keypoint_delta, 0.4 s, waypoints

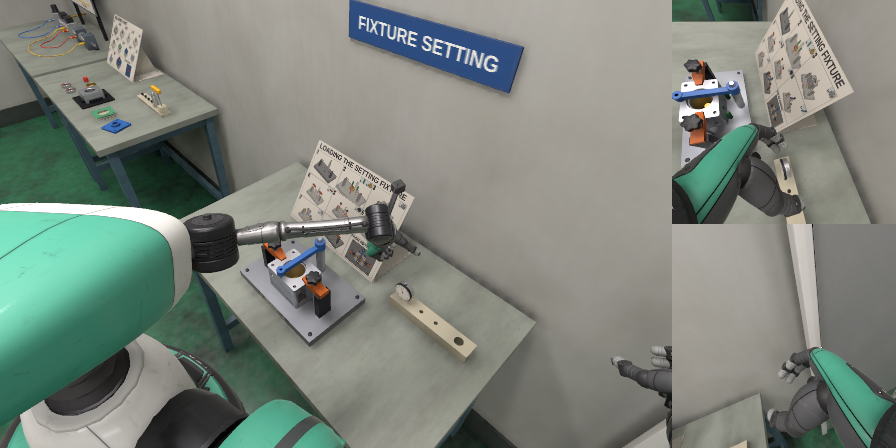R 429 511 266, -10 65 76, 99 0 13, 44, tips 15 17 124, 24 76 125, 7 77 125, -10 40 66, -21 39 59. L 169 720 674, 70 71 10, 59 -50 -64, 70, tips 15 -4 125, 23 -89 125, 6 -90 125, -10 -40 66, -22 -39 59. Base. Camera 963, 0 68 73, 100 0 0

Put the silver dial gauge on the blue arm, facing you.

R500556500496500500505500501t500500500i500500500m500500500r500500500l500500500 L500557500496502503502498497t500500500i500500500m500500500r500500500l500500500 B500500500
